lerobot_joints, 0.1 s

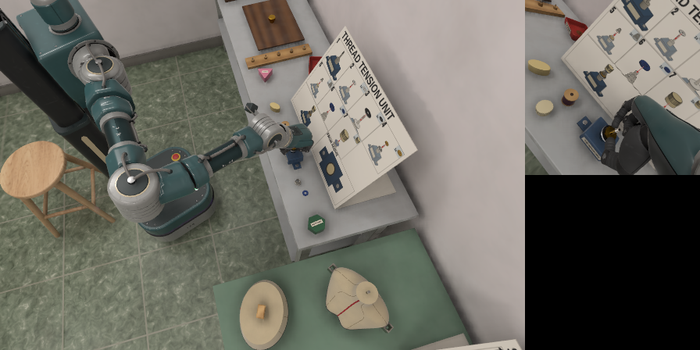R joints 81 104 -91 108 84 -43 7, 418 -491 849, 1 0 -100, 100 -3 1, 9, tips 18 30 107, 18 62 108, 7 45 63, -10 43 56, -22 41 51. Torso joints 591. Base. Camera 82 -878 1690, 22 39 -89, 82 -57 -5
{"j1.pos": 81.4, "j2.pos": 104.4, "j3.pos": -91.4, "j4.pos": 107.9, "j5.pos": 84.4, "j6.pos": -42.8, "j7.pos": 7.5, "grip.pos": 9, "thumb_x.pos": 17.6, "thumb_y.pos": 29.9, "thumb_z.pos": 106.9, "index_x.pos": 18.3, "index_y.pos": 62.3, "index_z.pos": 108.2, "middle_x.pos": 6.7, "middle_y.pos": 44.7, "middle_z.pos": 63.0, "ring_x.pos": -10.3, "ring_y.pos": 42.7, "ring_z.pos": 55.6, "little_x.pos": -21.9, "little_y.pos": 41.4, "little_z.pos": 51.0, "t1.pos": 590.9, "forward.pos": 0.0, "left.pos": 0.0, "turn_left.pos": 0.0}

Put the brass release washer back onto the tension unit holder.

{"j1.pos": 81.3, "j2.pos": 104.3, "j3.pos": -91.3, "j4.pos": 108.0, "j5.pos": 84.1, "j6.pos": -43.1, "j7.pos": 7.9, "grip.pos": 10, "thumb_x.pos": 17.6, "thumb_y.pos": 28.4, "thumb_z.pos": 106.9, "index_x.pos": 18.3, "index_y.pos": 63.2, "index_z.pos": 108.2, "middle_x.pos": 6.7, "middle_y.pos": 44.7, "middle_z.pos": 63.0, "ring_x.pos": -10.7, "ring_y.pos": 42.1, "ring_z.pos": 56.1, "little_x.pos": -21.4, "little_y.pos": 41.4, "little_z.pos": 51.0, "t1.pos": 590.8, "forward.pos": 0.0, "left.pos": 0.0, "turn_left.pos": 0.0}
